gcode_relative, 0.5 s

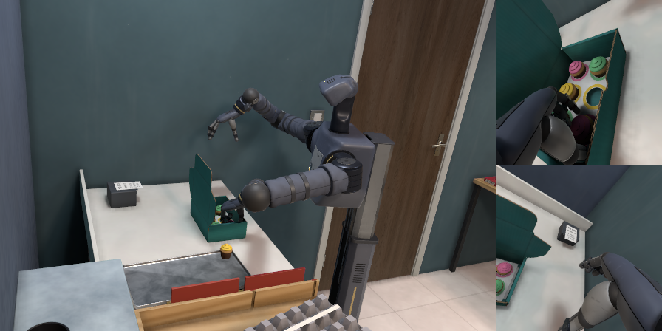R 466 -308 316, 0 0 -100, 100 0 0, 96, tips 15 -12 123, 21 106 124, 4 106 125, -13 107 122, -28 104 102. L 421 -32 41, 0 0 -100, -87 50 0, 37, tips 15 -11 125, 15 -82 125, 6 -44 73, -10 -40 64, -21 -39 58. Base. Camera 567 1614 932, -11 -93 -36, -99 8 10

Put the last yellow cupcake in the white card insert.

T2 G91 G1 X1.7 Y10.3 Z50.1 A0.0 B0.0 C0.0 S37.5
T2 M100 (ring) 0.1 -0.1 1.9
T2 M100 (little) -0.9 -0.1 0.8
